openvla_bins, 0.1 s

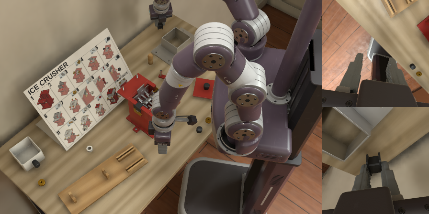R -5 -386 1759, -4 29 96, -98 16 -9, 23. L 8 121 1275, 0 57 82, 8 -82 56, 44. Base. Camera 1364, 0 -56 -83

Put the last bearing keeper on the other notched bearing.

126 140 111 128 125 123 1 128 128 128 128 128 128 118 128 128 128
